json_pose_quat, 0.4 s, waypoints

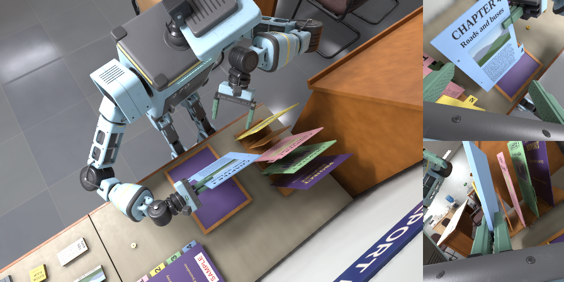R 449 -214 245, 16 99 -4, 85 -16 -51, 5. L 375 -43 379, 30 -51 -81, -91 -41 -8, 110. Base. Camera 672 -401 1195, -32 28 -90, 69 72 -2
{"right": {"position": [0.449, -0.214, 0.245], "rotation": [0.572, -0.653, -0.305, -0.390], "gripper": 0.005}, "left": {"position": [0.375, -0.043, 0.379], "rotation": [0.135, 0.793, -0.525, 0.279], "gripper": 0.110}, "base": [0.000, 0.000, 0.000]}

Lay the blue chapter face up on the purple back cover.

{"right": {"position": [0.450, -0.253, 0.204], "rotation": [0.610, -0.735, -0.154, -0.253], "gripper": 0.000}, "left": {"position": [0.375, -0.042, 0.379]}}
